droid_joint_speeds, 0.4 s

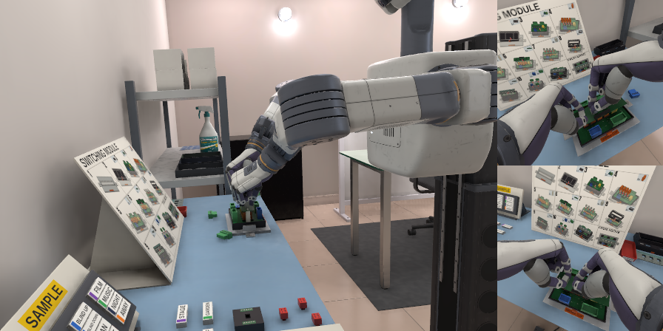R joints 101 63 -119 129 -130 37 -84, 470 -135 90, -8 50 -86, 100 2 -8, 0, tips 16 39 124, 17 49 125, 6 44 66, -10 42 59, -21 41 54. L joints 89 18 -105 116 38 -62 119, 466 -102 78, -4 -43 -90, -100 9 0, 0, tips 15 -37 124, 16 -58 126, 7 -44 70, -10 -40 62, -21 -39 56. Torso joints 636. Base. Camera 560 860 351, -11 -98 -18, -99 12 -6

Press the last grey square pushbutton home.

[0.00, 0.00, 0.00, 0.00, 0.00, 0.00, 0.00, 1.00, 0.000, 0.000, 0.000, 0.000, 0.000, 0.000, 0.000, 0.000, 0.000, 0.000, 0.000, 0.000, 0.000, 0.000, 0.000, 0.01, 0.00, 0.01, 0.00, 0.01, 0.00, -0.01, 1.00, 0.000, 0.000, 0.000, 0.000, 0.000, 0.000, 0.000, 0.000, -0.010, 0.000, -0.002, -0.009, -0.002, -0.003, -0.008, 0.001, 0.000, 0.000, 0.000]
